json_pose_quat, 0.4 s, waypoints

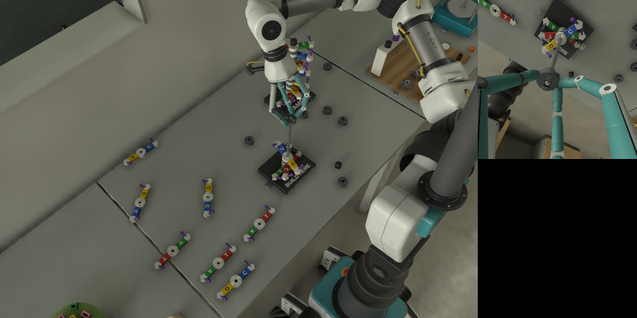R 431 -78 1039, -30 -7 -95, 10 -99 4, 20, tips 0 -36 200, 6 4 200, -5 4 200. Base. Camera -15 508 1936, 42 -35 -84, -70 -71 -6
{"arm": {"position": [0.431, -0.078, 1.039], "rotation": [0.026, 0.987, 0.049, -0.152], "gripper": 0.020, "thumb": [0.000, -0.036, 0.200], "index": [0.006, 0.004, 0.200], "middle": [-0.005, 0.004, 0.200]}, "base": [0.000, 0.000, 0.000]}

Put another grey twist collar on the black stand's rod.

{"arm": {"position": [0.431, -0.077, 0.869], "gripper": 0.006, "thumb": [0.000, -0.028, 0.198], "index": [0.004, -0.003, 0.199], "middle": [-0.003, -0.003, 0.199]}}
